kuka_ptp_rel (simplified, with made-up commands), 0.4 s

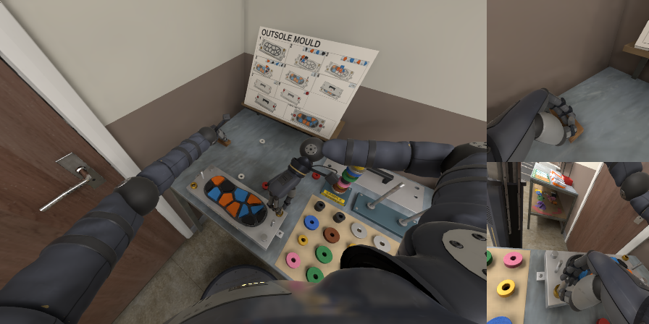R joints 63 66 -91 115 114 -61 -62, 317 -199 77, -27 1 -96, -16 99 5, 11, tips 15 32 124, 24 60 126, 7 57 125, -10 43 56, -22 42 51. L joints 60 -5 -70 36 26 -36 87, 738 -77 39, 18 -52 -84, -94 -33 0, 7, tips 16 -36 125, 24 -59 126, 6 -57 126, -10 -40 61, -21 -40 55. Torso joints 726. Base. Head -14 52. Camera 123 -19 630, 60 -15 -79, -25 -97 0

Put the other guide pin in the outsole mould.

R: PTP_REL {A1 1.81, A2 0.42, A3 1.51, A4 2.79, A5 0.33, A6 -1.34, A7 3.65}
R: GRIP(21.9)
R: SET_thumb({thumb_x -0.1, thumb_y -2.3, thumb_z 0.0})
R: SET_index({index_x -1.0, index_y 3.7, index_z -0.1})
R: SET_middle({middle_x 0.0, middle_y 7.4, middle_z 0.0})
R: SET_ring({ring_x 0.3, ring_y -2.3, ring_z 7.5})
R: SET_little({little_x 0.4, little_y -1.8, little_z 5.9})
L: PTP_REL {A1 0.03, A2 -0.08, A3 0.01, A4 -0.20, A5 0.08, A6 0.09, A7 -0.10}
L: GRIP(0.0)
L: SET_ring({ring_x 0.1, ring_y -0.5, ring_z -3.1})
L: SET_little({little_x -0.6, little_y -1.0, little_z -2.3})
